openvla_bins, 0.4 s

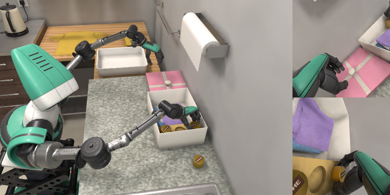R 229 131 1096, 54 76 37, 44 -63 64, 41, tips 14 16 125, 24 72 126, 6 72 125, -10 43 56, -22 42 51. L 50 -201 1344, 13 77 63, -99 5 14, 29, tips 15 -25 124, 21 -68 126, 4 -69 126, -13 -69 121, -28 -71 109. Base. Camera 890, 0 -77 -64

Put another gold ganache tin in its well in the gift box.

128 128 128 128 128 128 112 127 112 130 128 137 130 128 135 130 128 128 128 128 128 128 128 128 128 128 128 128 74 128 128 128 128 128 128 128 128 128 128 128 128 128 128 128 128 128 128
